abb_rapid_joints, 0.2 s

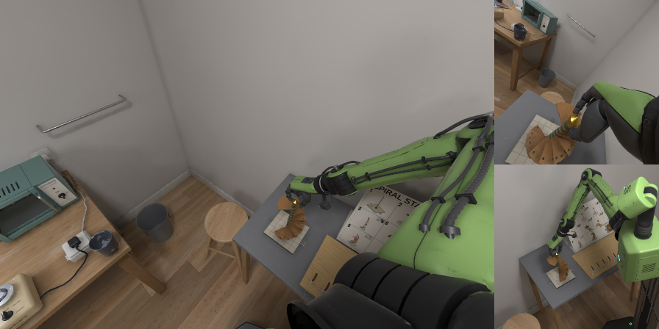R joints -52 101 109 -8 86, 397 -394 242, 1 0 -100, 95 31 1, 16, tips 11 25 125, 19 68 125, 7 45 69, -11 42 62. Torso joints 903. Base. Head -29 46. Camera 121 -39 859, 61 -33 -72, -48 -88 0
MoveAbsJ [-51.7,100.5,109.1,-8.3,86.1], vmax, fine, tool0;
g_MoveTo 16.3;
Set_thumb [11.4,25.4,124.6];
Set_index [18.9,68.4,125.4];
Set_middle [6.7,45.0,69.2];
Set_ring [-10.7,41.8,61.7];
Set_torso [902.8];
Set_base [0.0,0.0,0.0];
Set_head [-28.6,45.9];

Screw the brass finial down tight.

g_MoveTo 7.3;
Set_thumb [-1.2,32.6,124.2];
Set_index [31.3,61.3,124.9];
Set_middle [6.7,45.0,68.8];
Set_ring [-10.7,41.8,61.8];
